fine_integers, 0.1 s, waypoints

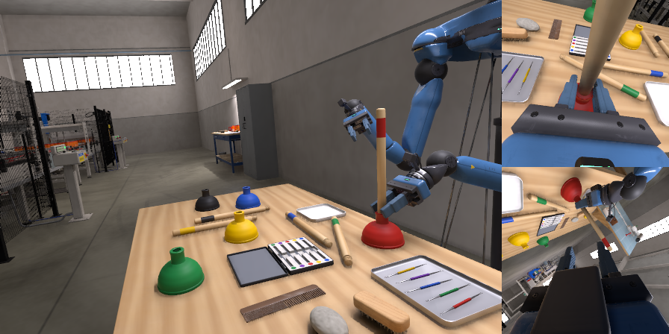R 468 -151 280, 46 79 -41, -68 61 40, 44. L 604 108 92, 89 -4 -45, -5 -100 0, 31. Base. Camera 1138 746 367, -27 -95 -16, -95 28 -9
46819,-15092,27982,-6142,20389,9390,4401,60406,10754,9171,26551,-620,16274,3114,0,0,0

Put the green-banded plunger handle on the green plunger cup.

46810,-15094,27980,-6183,20393,9394,4401,60413,10743,9167,26594,-678,16388,5614,-69,18,2
